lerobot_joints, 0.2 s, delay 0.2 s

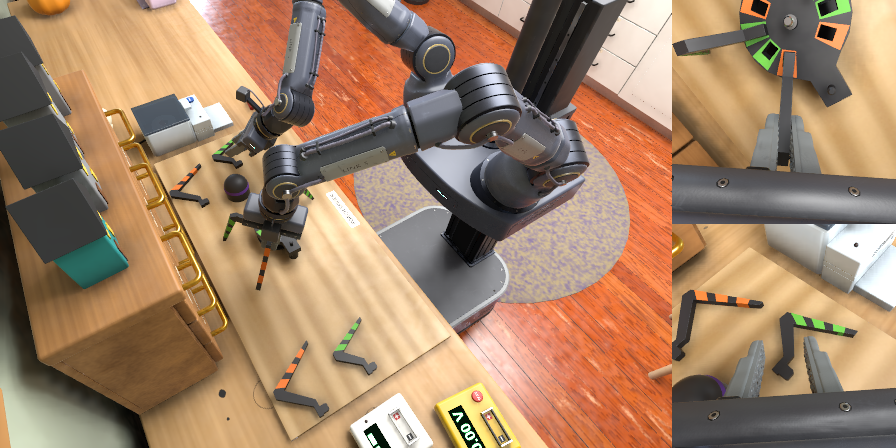R joints 18 43 31 106 -108 67 -59, 580 -281 74, 53 -52 -67, -71 -71 0, 35. L joints -21 54 -4 63 -14 57 73, 637 33 96, 18 -14 -97, -74 63 -23, 9. Torso joints 514. Base. Camera 769 497 821, -31 -49 -82, -85 53 0
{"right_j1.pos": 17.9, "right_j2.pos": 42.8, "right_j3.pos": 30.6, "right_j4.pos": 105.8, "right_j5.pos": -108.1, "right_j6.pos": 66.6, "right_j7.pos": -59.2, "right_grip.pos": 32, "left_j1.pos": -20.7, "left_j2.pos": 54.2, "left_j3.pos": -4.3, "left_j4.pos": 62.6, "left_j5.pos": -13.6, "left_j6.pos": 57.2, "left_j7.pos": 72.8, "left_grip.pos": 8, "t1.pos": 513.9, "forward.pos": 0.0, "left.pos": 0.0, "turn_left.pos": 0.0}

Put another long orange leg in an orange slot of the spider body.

{"right_j1.pos": 17.9, "right_j2.pos": 42.8, "right_j3.pos": 30.6, "right_j4.pos": 105.8, "right_j5.pos": -108.1, "right_j6.pos": 66.6, "right_j7.pos": -59.2, "right_grip.pos": 32, "left_j1.pos": -22.0, "left_j2.pos": 63.4, "left_j3.pos": -5.5, "left_j4.pos": 46.0, "left_j5.pos": -14.1, "left_j6.pos": 74.2, "left_j7.pos": 72.2, "left_grip.pos": 0, "t1.pos": 513.8, "forward.pos": -0.2, "left.pos": -0.1, "turn_left.pos": 0.0}
